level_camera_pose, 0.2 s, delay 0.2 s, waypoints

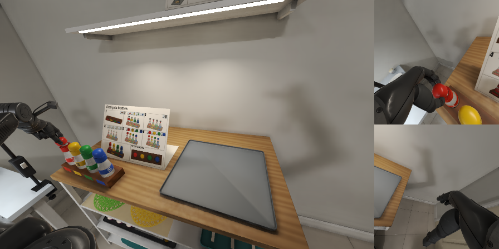R 376 103 113, 0 100 0, 64 0 77, 96, tips 15 -12 123, 21 106 124, 4 106 125, -13 107 122, -28 104 102. L -631 333 522, 13 98 12, 68 0 -74, 33, tips 16 -22 124, 25 -70 125, 7 -71 125, -10 -43 56, -22 -42 51. Base. Camera 511, -3 49 87, 100 7 0
R594526278500600500564500577096t500500500i500500500m500500500r500500500l500500500 L342583380513598512568500426033t500500500i500500500m500500500r500500500l500500500 B500500500

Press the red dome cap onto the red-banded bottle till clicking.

L342585380518597517568500426019t502468489i497517495m499517494r500501501
